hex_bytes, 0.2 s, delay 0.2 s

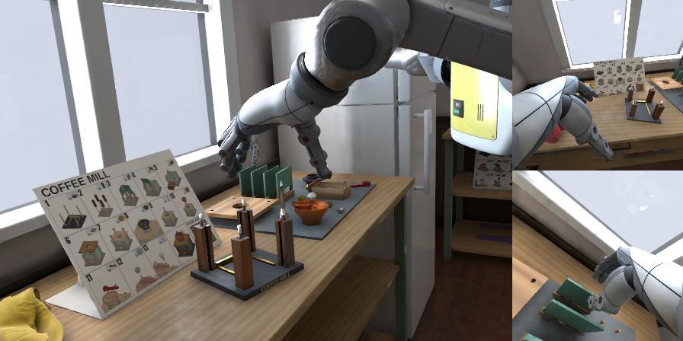R -60 327 1592, -5 100 3, -87 -5 49, 36, tips 14 24 134, 26 77 135, 7 76 135, -11 44 71. L 23 131 604, 8 86 51, 94 10 -32, 104, tips 9 10 133, 25 -112 135, 6 -113 135, -11 -113 131. Base. Camera 473, -2 23 97, 100 8 0

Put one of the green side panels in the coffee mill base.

8057F8804800800800A548027F2800800800800800800800800800800800800800800800800000800800800800800800800800800800800800800800800
